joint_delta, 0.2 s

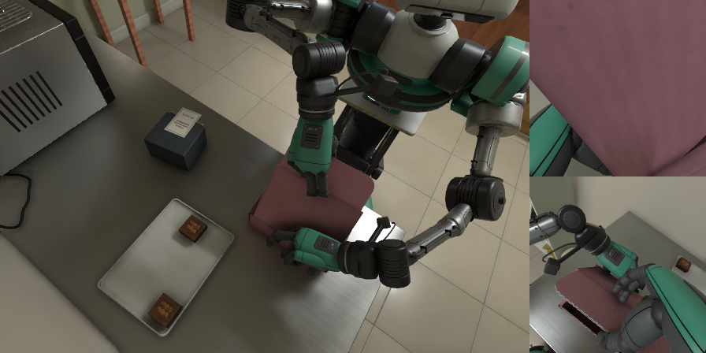R joints 114 34 -83 92 97 -75 53, 520 -9 1108, -28 27 -92, 94 26 -21, 53, tips 18 9 124, 23 81 125, 7 73 123, -10 42 59, -22 41 54. L joints 72 19 -45 63 88 -69 -67, 644 18 950, 27 -24 -93, 1 97 -25, 96, tips 15 9 124, 24 -102 126, 6 -102 125, -10 -40 67, -21 -39 59. Torso joints 224. Base. Camera 851 20 1586, -46 -22 -86, -56 83 8

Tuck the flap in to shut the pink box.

R495499497496499502496499t500501500i500501500m500503500r500500498l500500498 L499500501499502498495501t500500500i503493496m500500500r500500500l500500500 B500500500
